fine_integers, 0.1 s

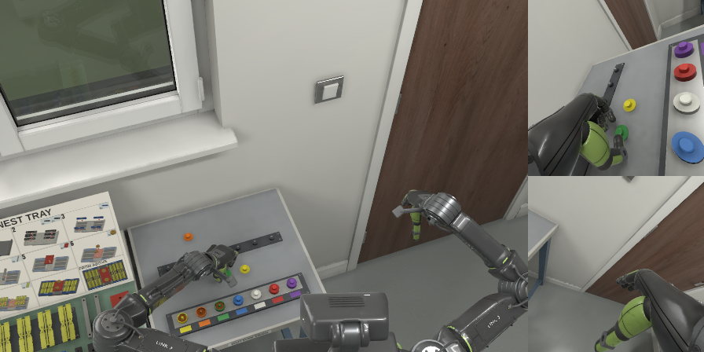R 452 -279 1039, 0 0 -100, 100 0 0, 96, tips 15 -12 123, 21 106 124, 4 106 125, -13 107 122, -28 104 102. L 453 245 815, 3 -3 -100, -82 57 -4, 13, tips 17 -27 107, 18 -67 108, 6 -43 74, -10 -41 66, -21 -39 59. Base. Camera -444 207 2406, 62 -5 -78, -8 -100 0
45168,-27926,103879,-22210,-22194,18,9600,1496,-1204,12306,2111,10565,12424,396,10633,12532,-1254,10668,12163,-2814,10436,10223,45311,24476,81539,-14476,27695,-647,1279,1734,-2730,10679,1758,-6670,10818,605,-4349,7412,-995,-4053,6573,-2106,-3859,5910,0,0,0

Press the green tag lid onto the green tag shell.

45184,-27941,103856,-22206,-22187,8,9600,1492,-1200,12307,2112,10562,12425,393,10631,12533,-1256,10666,12164,-2816,10434,10224,45293,24472,81136,-14447,27695,-644,805,1734,-3230,10679,1758,-6069,10818,577,-4362,7343,-999,-4058,6543,-2074,-3861,5908,3,-3,-2
